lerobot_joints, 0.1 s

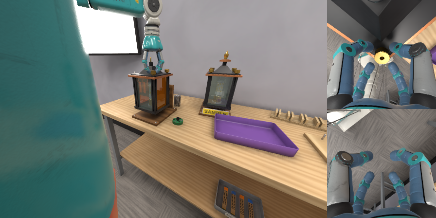R joints 80 99 -52 139 118 -94 138, 275 -328 1094, 0 -1 -100, 24 -97 1, 41, tips 0 -27 123, 27 0 123, 0 27 123, -27 0 123. L joints 53 105 -51 103 -75 87 36, 366 536 1032, -1 1 -100, 93 36 0, 39, tips 0 26 123, 26 0 123, 0 -26 123, -26 0 123. Torso joints 446. Base. Head 57 24. Camera 126 78 1073, 49 77 -41, 84 -54 0
{"right_j1.pos": 80.4, "right_j2.pos": 98.9, "right_j3.pos": -51.5, "right_j4.pos": 138.9, "right_j5.pos": 118.4, "right_j6.pos": -94.3, "right_j7.pos": 138.4, "right_grip.pos": 32, "right_thumb_x.pos": 0.0, "right_thumb_y.pos": -26.8, "right_thumb_z.pos": 122.7, "right_index_x.pos": 26.9, "right_index_y.pos": 0.0, "right_index_z.pos": 123.2, "right_middle_x.pos": 0.0, "right_middle_y.pos": 27.5, "right_middle_z.pos": 123.1, "right_ring_x.pos": -27.2, "right_ring_y.pos": 0.0, "right_ring_z.pos": 123.2, "left_j1.pos": 52.9, "left_j2.pos": 105.0, "left_j3.pos": -51.1, "left_j4.pos": 103.0, "left_j5.pos": -75.2, "left_j6.pos": 87.0, "left_j7.pos": 35.9, "left_grip.pos": 31, "left_thumb_x.pos": 0.0, "left_thumb_y.pos": 26.0, "left_thumb_z.pos": 123.1, "left_index_x.pos": 26.1, "left_index_y.pos": 0.0, "left_index_z.pos": 123.4, "left_middle_x.pos": 0.0, "left_middle_y.pos": -26.3, "left_middle_z.pos": 123.0, "left_ring_x.pos": -26.1, "left_ring_y.pos": 0.0, "left_ring_z.pos": 122.8, "t1.pos": 446.1, "forward.pos": 0.0, "left.pos": 0.0, "turn_left.pos": 0.0, "pan.pos": 57.2, "tilt.pos": 24.2}

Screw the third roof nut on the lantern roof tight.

{"right_j1.pos": 80.4, "right_j2.pos": 98.8, "right_j3.pos": -51.5, "right_j4.pos": 138.9, "right_j5.pos": 118.4, "right_j6.pos": -94.3, "right_j7.pos": 138.4, "right_grip.pos": 32, "right_thumb_x.pos": 0.0, "right_thumb_y.pos": -26.9, "right_thumb_z.pos": 122.7, "right_index_x.pos": 27.1, "right_index_y.pos": 0.0, "right_index_z.pos": 123.2, "right_middle_x.pos": 0.0, "right_middle_y.pos": 27.7, "right_middle_z.pos": 123.0, "right_ring_x.pos": -27.2, "right_ring_y.pos": 0.0, "right_ring_z.pos": 123.2, "left_j1.pos": 52.8, "left_j2.pos": 104.8, "left_j3.pos": -50.8, "left_j4.pos": 102.9, "left_j5.pos": -75.5, "left_j6.pos": 87.3, "left_j7.pos": 62.5, "left_grip.pos": 24, "left_thumb_x.pos": 0.0, "left_thumb_y.pos": 21.0, "left_thumb_z.pos": 123.1, "left_index_x.pos": 20.1, "left_index_y.pos": 0.0, "left_index_z.pos": 123.4, "left_middle_x.pos": 0.0, "left_middle_y.pos": -21.3, "left_middle_z.pos": 123.0, "left_ring_x.pos": -22.1, "left_ring_y.pos": 0.0, "left_ring_z.pos": 122.8, "t1.pos": 446.1, "forward.pos": 0.0, "left.pos": 0.0, "turn_left.pos": 0.0, "pan.pos": 57.2, "tilt.pos": 24.2}
